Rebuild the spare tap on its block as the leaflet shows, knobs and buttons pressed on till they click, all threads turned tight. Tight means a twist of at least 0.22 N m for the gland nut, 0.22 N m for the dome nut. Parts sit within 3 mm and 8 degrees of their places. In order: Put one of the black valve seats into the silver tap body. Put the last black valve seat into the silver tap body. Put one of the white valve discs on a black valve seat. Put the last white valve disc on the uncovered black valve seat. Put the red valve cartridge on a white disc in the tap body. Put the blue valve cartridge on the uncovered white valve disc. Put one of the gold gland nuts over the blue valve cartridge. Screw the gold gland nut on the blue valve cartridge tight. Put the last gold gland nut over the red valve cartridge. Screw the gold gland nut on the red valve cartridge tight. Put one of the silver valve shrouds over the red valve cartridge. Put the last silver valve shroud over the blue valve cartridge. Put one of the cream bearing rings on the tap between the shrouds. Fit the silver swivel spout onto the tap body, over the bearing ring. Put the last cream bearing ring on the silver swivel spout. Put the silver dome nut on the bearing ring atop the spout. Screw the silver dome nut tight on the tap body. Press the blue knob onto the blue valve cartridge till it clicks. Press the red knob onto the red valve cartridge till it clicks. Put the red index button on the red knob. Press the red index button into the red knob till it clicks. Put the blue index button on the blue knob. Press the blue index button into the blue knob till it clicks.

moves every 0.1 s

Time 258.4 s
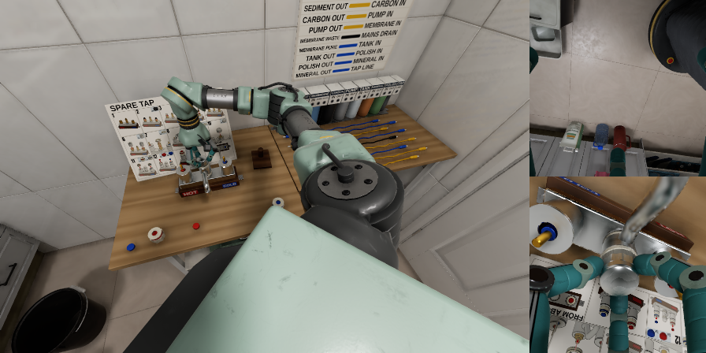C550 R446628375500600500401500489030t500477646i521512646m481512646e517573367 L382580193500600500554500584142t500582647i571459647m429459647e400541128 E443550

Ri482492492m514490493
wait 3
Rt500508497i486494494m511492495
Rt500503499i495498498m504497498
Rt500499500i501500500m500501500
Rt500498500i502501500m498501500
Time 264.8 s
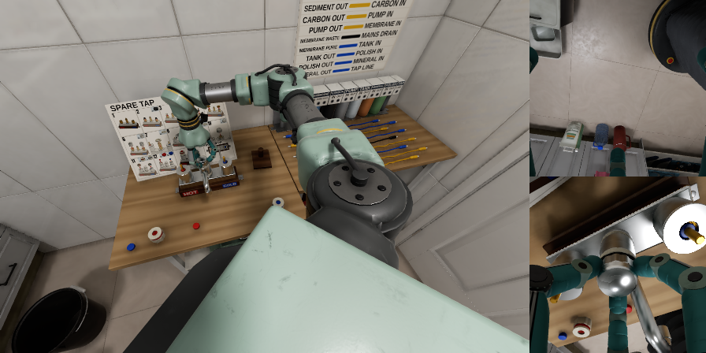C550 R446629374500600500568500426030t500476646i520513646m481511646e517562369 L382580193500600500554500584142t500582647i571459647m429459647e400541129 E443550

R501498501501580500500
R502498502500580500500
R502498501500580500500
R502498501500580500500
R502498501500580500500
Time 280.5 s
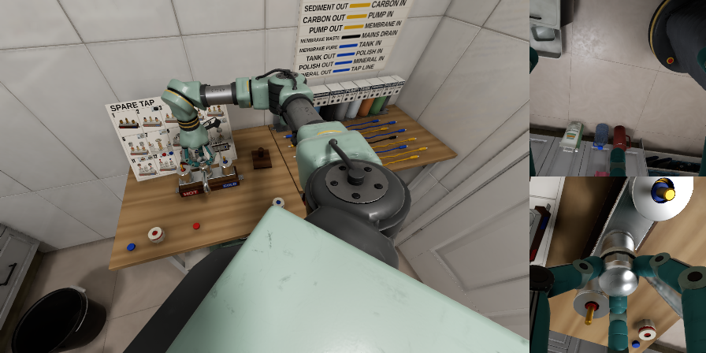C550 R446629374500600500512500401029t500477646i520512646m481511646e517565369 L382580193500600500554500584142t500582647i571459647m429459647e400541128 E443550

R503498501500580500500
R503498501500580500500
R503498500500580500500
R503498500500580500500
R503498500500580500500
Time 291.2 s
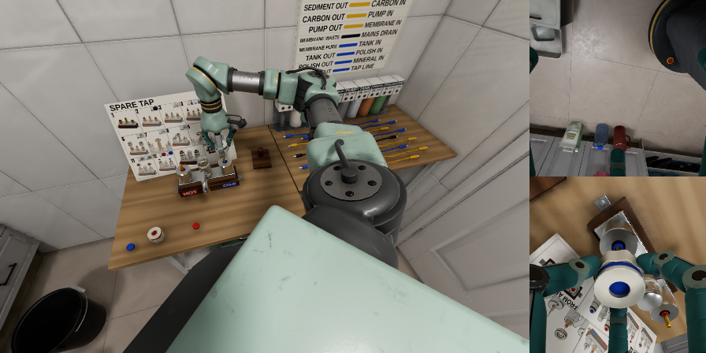C550 R464619380501600499426500433036t500474645i524514646m478514645e533565369 L382579193500600500554500584142t500582647i571459647m429459647e400541128 E443550

R501520500
R501517499
R501512499
R501507499
R501505499
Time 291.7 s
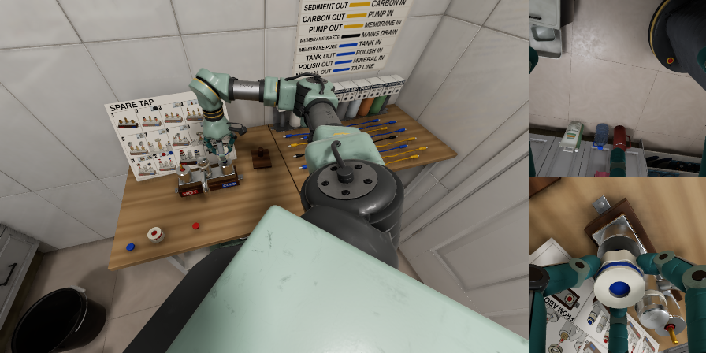C550 R464626380501600499426500433036t500474645i524514646m478514645e533568369 L382579193500600500554500584142t500582647i571459647m429459647e400541128 E443550

R501504499
R501503499
hold
hold
hold
R501503499
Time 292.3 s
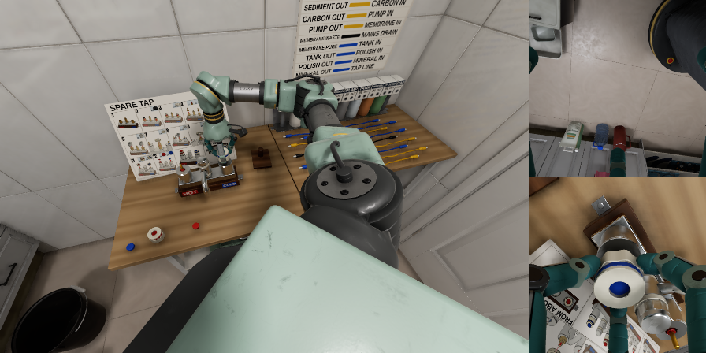C550 R464627380501600499426500433036t500474645i524514646m478514645e533569369 L382579193500600500554500584142t500582647i571459647m429459647e400541128 E443550

R501507499i464480475
R501511499
R500513500
R501512500
R501511500
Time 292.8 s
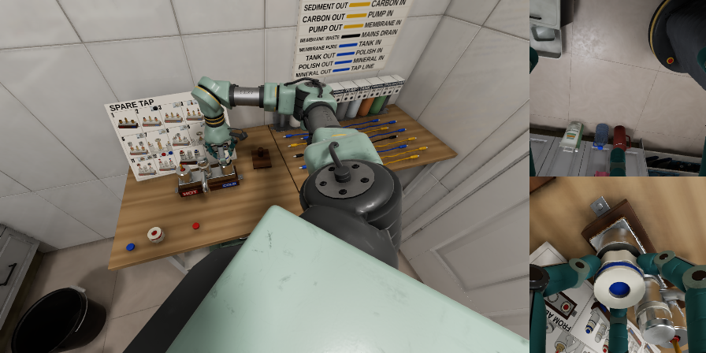C550 R464631380501600499426500433036t500474645i524514646m478514645e533570369 L382579193500600500554500584142t500582647i571459647m429459647e400541129 E443550

R501512499
R501514500
R501514500i465480477m533480478
R501512500
R501508499
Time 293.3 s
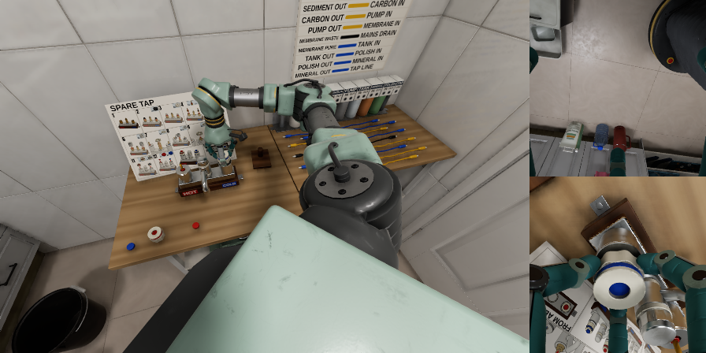C550 R463631381500600499426500433036t500474645i524513646m478513645e533571369 L382580194500600500554500584142t500582647i571459647m429459647e399541130 E443550

R502503500
R502499500
R502496500
hold
R501496499
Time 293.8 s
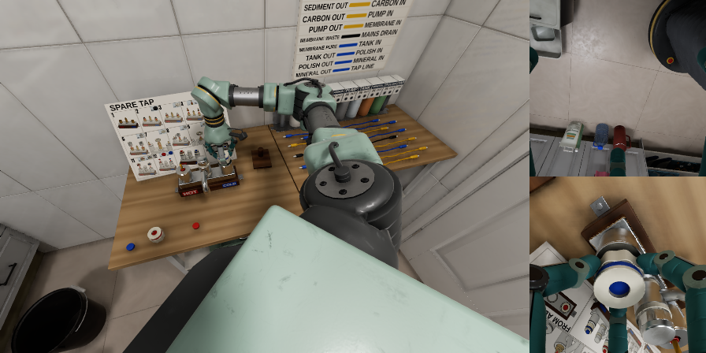C550 R464631380501600498426500433036t500474645i524514646m478513645e533570368 L382580194500600500554500584142t500582647i571459647m429459647e400541129 E443550

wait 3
R501498500t500520491i472484484m526485485
R501500499t500507497i490494496m510494496
Rt500499500i501500500m499500500
Rt500498500i501501500m498501500
Rt500497500i502502500m498501500
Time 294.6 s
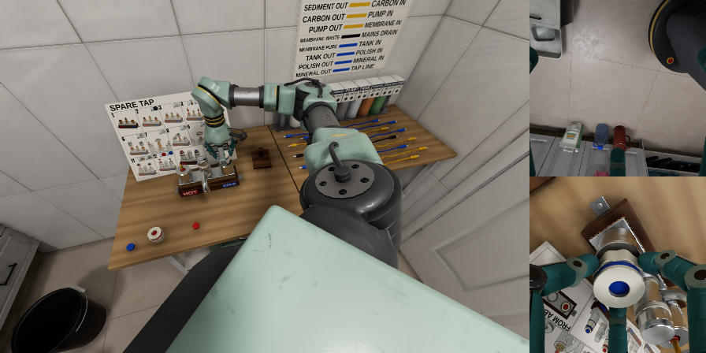C550 R464631380501600499426500433041t500472646i526514646m476514646e533571369 L382579193500600500554500584142t500582647i571459647m429459647e400541129 E443550

Rt500497500i503502500m497502500
Rt500494501i505503500m495503501
Rm495503501
hold
hold
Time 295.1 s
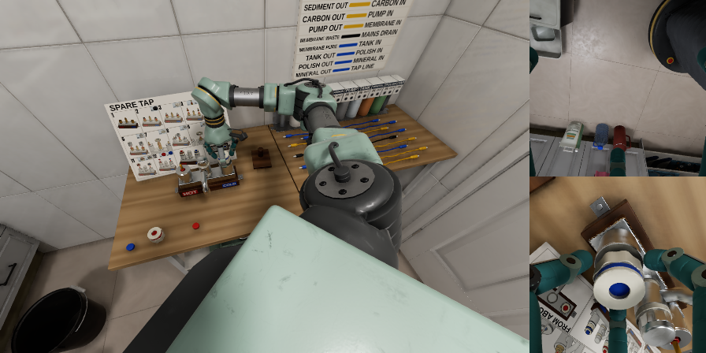C550 R464631380501600499426500433053t500466646i530518646m470517647e533571368 L382579193500600500554500584142t500582647i571459647m429459647e400541128 E443550

R501488500t500499500
R500476499500499500500
R498459497500498500500
R495449492500496500500t500498500i501501500m498501500
R484449480500494500500
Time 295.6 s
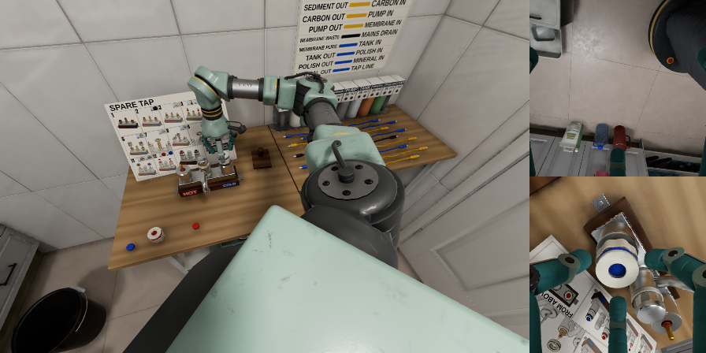C551 R463622379501600499427500432055t500464646i531518647m470518647e533567369 L382579193500600500554500584142t500582647i571459647m429459647e400541128 E443550

R473458467500493500500
R463476454500493500500i501500500
R457494447500493500500
R454509445500493500500
R454519444500493501500
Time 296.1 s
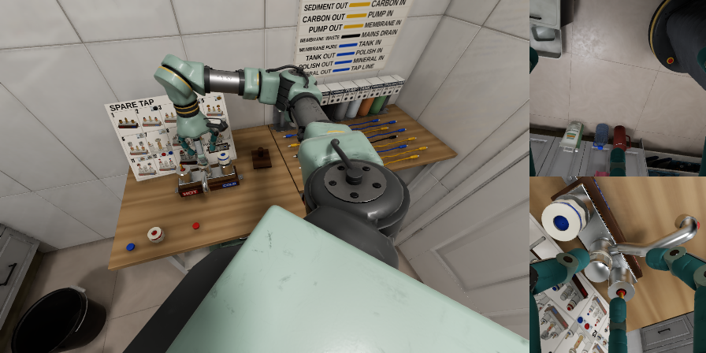C550 R450613364501600499433500425058t500463646i532518647m468519647e520564369 L382580194500600500554500584142t500582647i571459647m429459647e400541129 E443550

R455525445500492501500
R456529446500492501500
R457532447500492501500
R458534448500493501500
R458535448500493501500
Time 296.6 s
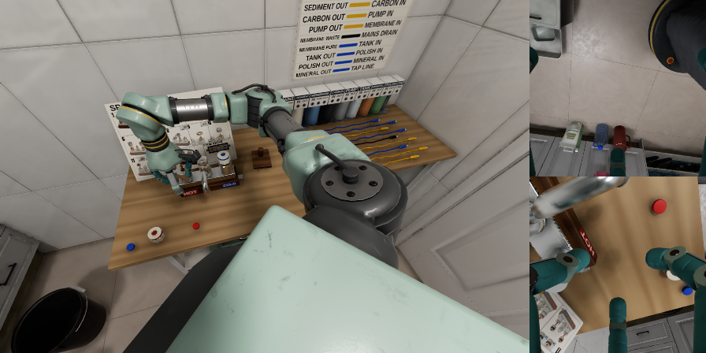C550 R433624344501600499441500419058t500463646i532518647m468519647e500573364 L382580193500600500554500584142t500582647i571459647m429459647e400541129 E443550

R459536449500493501500
R460537450500493501500e451518471
R462538453501493501500e454518469
R467537459501494501500
R473536465500494501500
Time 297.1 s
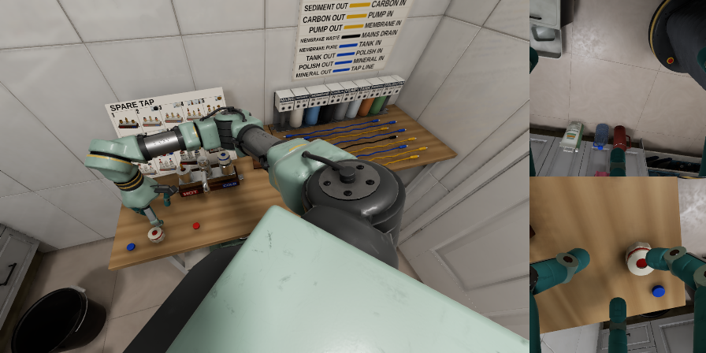C550 R418639325500600500449500414058t500463646i532518647m468519647e482581353 L382580193500600500554500584142t500582647i571459647m429459647e400541129 E443550

R481532475e477515478
R488527484500496501500e484510484
R494518492
hold
hold
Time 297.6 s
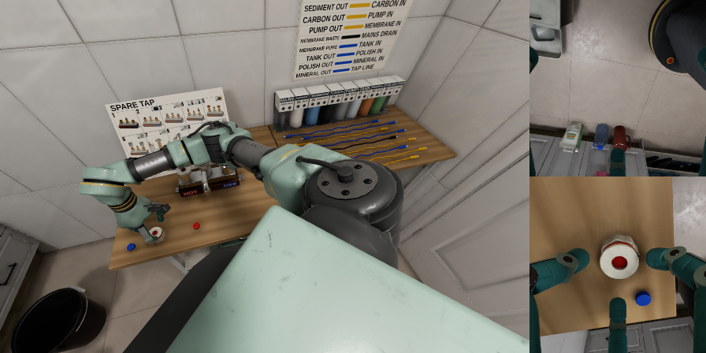C550 R412649319500600500453500412058t500463646i532518647m468519647e477586347 L382580194500600500554500584142t500582647i571459647m429459647e400541129 E443550

R501500499500500500500
R501499500
hold
R501500500
R502506500
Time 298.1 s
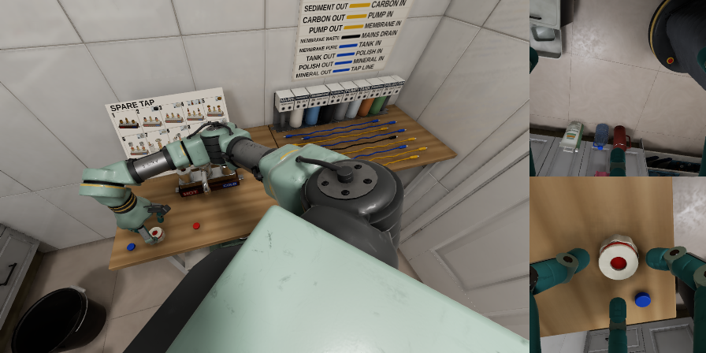C550 R412650319500600500453500412058t500463646i532518647m468519647e476586347 L382580194500600500554500584142t500582647i571459647m429459647e400541129 E443550

R502513499
R502520499
R501522499
R501521500
R501517500
